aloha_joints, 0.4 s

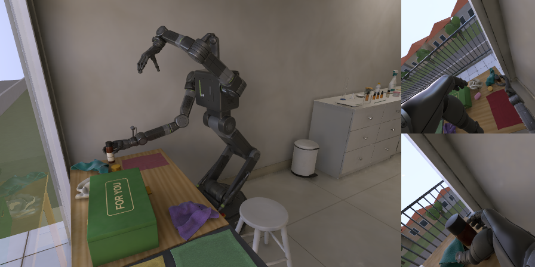R joints 30 -12 22 55 -37 0 97, 695 -212 783, 86 44 -26, 46 -89 0, 70, tips 15 4 124, 21 90 126, 4 90 125, -12 88 122, -28 89 109. L joints 131 2 -82 78 -90 98 -104, 430 -84 1278, 0 0 -100, -100 0 0, 96, tips 15 12 123, 21 -106 124, 4 -106 125, -13 -107 122, -28 -104 102. Torso joints 297. Base. Camera 1000 1274 1419, -53 -77 -35, -82 57 -1
[2.287, 0.041, -1.436, 1.362, -1.569, 1.712, -1.816, 1.00, 0.015, 0.012, 0.123, 0.021, -0.106, 0.124, 0.004, -0.106, 0.125, -0.013, -0.107, 0.122, -0.028, -0.104, 0.102, 0.518, -0.216, 0.386, 0.964, -0.651, -0.003, 1.694, 0.73, 0.015, 0.004, 0.124, 0.021, 0.090, 0.126, 0.004, 0.090, 0.125, -0.012, 0.088, 0.122, -0.028, 0.089, 0.109, 0.297, 0.000, 0.000, 0.000]

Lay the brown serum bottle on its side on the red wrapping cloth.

[2.287, 0.041, -1.435, 1.362, -1.568, 1.712, -1.816, 1.00, 0.015, 0.012, 0.123, 0.021, -0.106, 0.124, 0.004, -0.106, 0.125, -0.013, -0.107, 0.122, -0.028, -0.104, 0.102, 0.518, -0.219, 0.391, 0.964, -0.653, -0.004, 1.690, 0.55, 0.015, 0.014, 0.124, 0.021, 0.083, 0.126, 0.004, 0.083, 0.125, -0.012, 0.083, 0.122, -0.028, 0.083, 0.109, 0.297, 0.000, 0.000, 0.000]
